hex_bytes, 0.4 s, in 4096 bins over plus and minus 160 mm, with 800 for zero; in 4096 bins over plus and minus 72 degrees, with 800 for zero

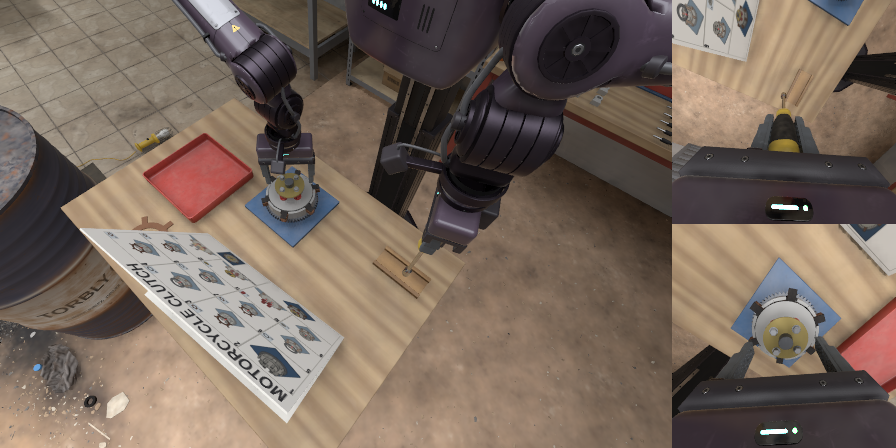R -85 576 432, 0 100 0, -100 0 -7, 88. L 159 397 197, 1 100 0, 35 0 93, 29. Base. Camera 1539, 4 88 47, 100 -4 0

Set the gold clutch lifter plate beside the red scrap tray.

7FA81C9228028037F43338007FF800800800800FF7800800800
